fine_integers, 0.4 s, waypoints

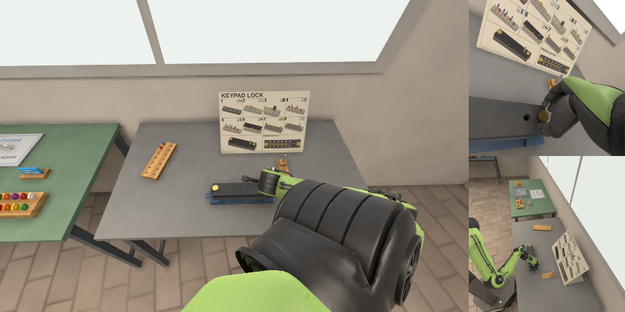R 287 -444 80, 0 -1 -100, 32 -95 1, 32, tips 15 23 124, 24 70 125, 6 70 125, -10 41 62. Base. Head -46 52. Camera 102 -54 787, 43 -45 -78, -72 -70 0
28701,-44372,7957,30896,5111,-19,3239,1467,2266,12433,2369,7036,12536,601,6974,12512,-976,4057,6223,0,0,0,-7991,8999

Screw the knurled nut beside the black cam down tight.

28799,-44295,7914,27500,15122,193,2922,1502,2597,12434,2360,6859,12502,599,6740,12512,-977,4026,6512,5,-1,1,-7985,8997
